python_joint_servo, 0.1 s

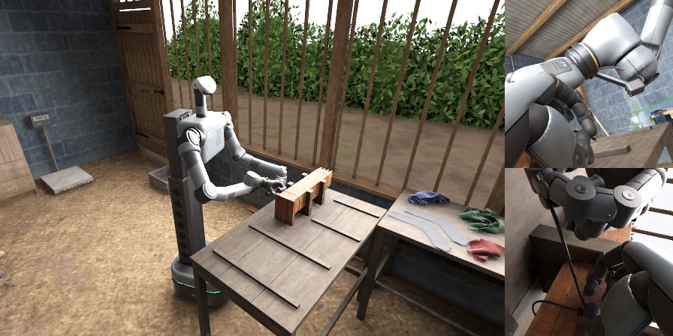R joints 34 37 -77 102 -33 -55 26, 559 -7 915, 80 -34 -50, 42 91 5, 0, tips 16 36 106, 25 59 109, 6 44 74, -13 40 66. L joints 10 16 -10 78 115 -85 -79, 441 30 879, -22 -85 -48, -20 52 -83, 0, tips 14 -43 106, 24 -48 109, 6 -45 63, -14 -43 56. Torso joints 728. Base. Camera 873 -1435 1815, -30 85 -44, 94 34 0
right.servo_j([0.598, 0.646, -1.348, 1.780, -0.569, -0.954, 0.453])
right.gripper.move(0.000)
right.move_thumb(0.016, 0.036, 0.106)
right.move_index(0.025, 0.059, 0.109)
right.move_middle(0.006, 0.044, 0.074)
right.move_ring(-0.013, 0.040, 0.066)
left.servo_j([0.173, 0.281, -0.173, 1.354, 2.001, -1.487, -1.377])
left.gripper.move(0.000)
left.move_thumb(0.014, -0.043, 0.106)
left.move_index(0.024, -0.048, 0.109)
left.move_middle(0.006, -0.045, 0.063)
left.move_ring(-0.014, -0.043, 0.056)
torso.move(0.728)
base.move(0.000, 0.000, 0.000)

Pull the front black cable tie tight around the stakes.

right.servo_j([0.598, 0.648, -1.346, 1.768, -0.569, -0.944, 0.459])
right.gripper.move(0.007)
right.move_thumb(0.017, 0.028, 0.108)
right.move_index(0.025, 0.060, 0.109)
right.move_middle(0.006, 0.044, 0.075)
right.move_ring(-0.013, 0.040, 0.067)
left.servo_j([0.172, 0.282, -0.174, 1.353, 2.001, -1.488, -1.378])
left.move_thumb(0.019, -0.049, 0.103)
left.move_index(0.023, -0.041, 0.104)
left.move_ring(-0.013, -0.043, 0.056)
